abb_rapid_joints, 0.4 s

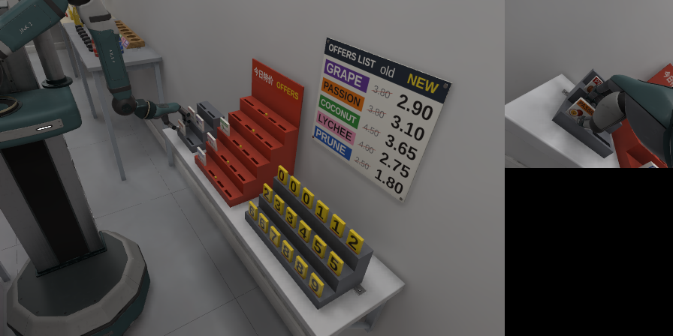R joints -90 51 126 -59 0, 45 532 61, 0 43 -90, 0 90 43, 21, tips 15 29 124, 24 65 125, 7 65 125. Torso joints 665. Base. Camera 1133 177 688, -68 43 -60, 52 85 2
MoveAbsJ [-90.0,50.9,126.4,-59.5,0.1], vmax, fine, tool0;
g_MoveTo 21.2;
Set_thumb [14.9,28.8,123.9];
Set_index [23.5,65.0,125.4];
Set_middle [6.5,65.0,125.5];
Set_torso [664.8];
Set_base [0.0,0.0,0.0];

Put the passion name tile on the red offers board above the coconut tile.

g_MoveTo 6.5;
Set_thumb [15.0,37.1,124.7];
Set_index [23.6,55.7,125.6];
Set_middle [6.5,55.6,125.6];
Set_base [0.2,0.0,0.0];
